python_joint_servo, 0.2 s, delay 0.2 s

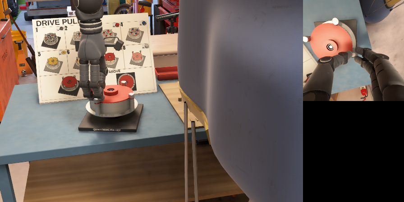R joints 94 -8 -105 100 -74 1 48, 541 277 122, 0 -1 -100, -87 50 0, 5, tips 0 -14 177, 15 13 178, -15 13 178. Torso joints 849. Camera -428 410 534, 87 -26 -42, -30 -95 -2
arm.servo_j([1.633, -0.138, -1.836, 1.747, -1.298, 0.016, 0.830])
arm.gripper.move(0.005)
arm.move_thumb(0.000, -0.014, 0.177)
arm.move_index(0.015, 0.013, 0.178)
arm.move_middle(-0.015, 0.013, 0.178)
torso.move(0.849)

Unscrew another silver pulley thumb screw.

arm.servo_j([1.570, -0.133, -1.772, 1.734, -1.385, -0.036, 1.614])
arm.move_thumb(0.000, -0.015, 0.177)
